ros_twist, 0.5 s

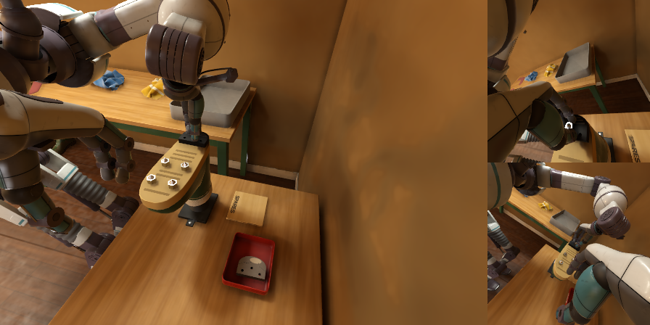R 485 -374 394, -1 0 -100, 16 99 0, 72, tips 21 12 153, 30 105 155, 6 104 154. L 545 -48 302, 0 0 -100, 33 -94 0, 12, tips 21 -39 153, 33 -70 155, 9 -74 155. Camera 699 -570 632, -2 77 -64, 100 6 5

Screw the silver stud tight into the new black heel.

right_twist: {linear: {x: 0.000, y: 0.000, z: 0.000}, angular: {x: 0.00, y: 0.00, z: 0.00}}
right_gripper: {position: 0.072}
right_thumb: {thumb_x: 0.000, thumb_y: 0.000, thumb_z: 0.000}
right_index: {index_x: 0.000, index_y: 0.000, index_z: 0.000}
right_middle: {middle_x: 0.000, middle_y: 0.000, middle_z: 0.000}
left_twist: {linear: {x: -0.001, y: 0.000, z: 0.000}, angular: {x: 0.00, y: 0.00, z: 0.39}}
left_gripper: {position: 0.030}
left_thumb: {thumb_x: 0.000, thumb_y: 0.020, thumb_z: 0.000}
left_index: {index_x: 0.000, index_y: -0.031, index_z: 0.001}
left_middle: {middle_x: 0.001, middle_y: -0.021, middle_z: 0.001}
